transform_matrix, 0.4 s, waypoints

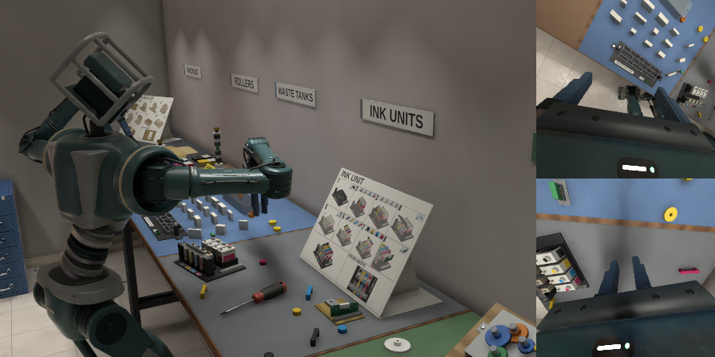R 483 -141 112, -1 -1 -100, 100 -6 -1, 24. L 316 387 319, 33 -16 -93, -2 -99 16, 110. Base. Camera -704 -1433 703, 66 70 -27, 72 -70 -4
right matrix: 0.058 0.998 -0.006 0.483 0.998 -0.059 -0.011 -0.141 -0.011 -0.005 -1.000 0.112; gripper: 0.024
left matrix: 0.945 -0.025 0.325 0.316 0.029 -0.987 -0.158 0.387 0.325 0.158 -0.932 0.319; gripper: 0.110
base: 0.000 0.000 0.000

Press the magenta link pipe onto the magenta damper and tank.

right matrix: -0.511 0.859 0.027 0.550 0.858 0.512 -0.038 -0.197 -0.047 0.004 -0.999 0.091
left matrix: 0.945 -0.025 0.325 0.316 0.028 -0.987 -0.158 0.387 0.325 0.158 -0.932 0.319
